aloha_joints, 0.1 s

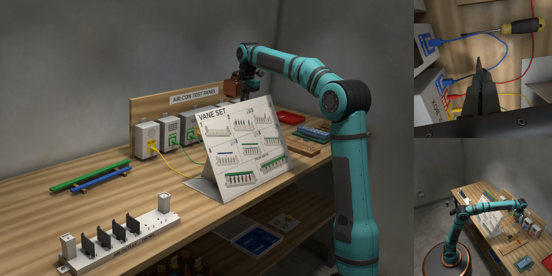R joints 16 14 76 0 90 -116, 771 -206 175, 0 -1 -100, -98 -18 0, 2. Base. Camera -306 1039 649, 67 -65 -36, -67 -74 6
[0.281, 0.243, 1.324, -0.006, 1.570, -2.030, 0.02, 0.000, 0.000, 0.000]

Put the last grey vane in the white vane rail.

[0.185, 0.189, 1.366, 0.002, 1.587, -1.995, 0.00, 0.000, 0.000, 0.000]
